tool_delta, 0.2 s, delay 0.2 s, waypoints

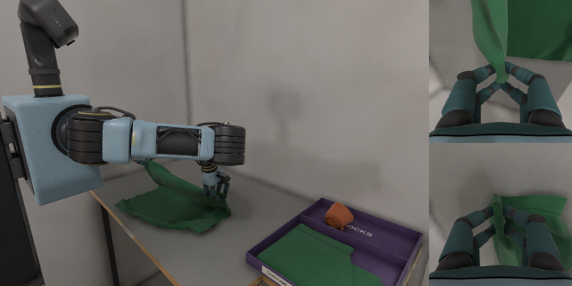R 6 465 875, 22 95 21, -69 30 -66, 2, tips 19 -11 129, 19 7 128, -19 8 128, -19 -9 129. L -339 407 1122, 23 95 22, -70 32 -65, 1, tips 19 11 129, 19 -7 130, -19 -5 129, -19 6 129. Base. Camera 574, -1 27 96, 100 3 0

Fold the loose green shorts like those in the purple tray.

R500524504507500500498t500510496i500485493m500485493r500517492 L500548509505501502499t500489495i500518490m500516492r500483491 B500500500
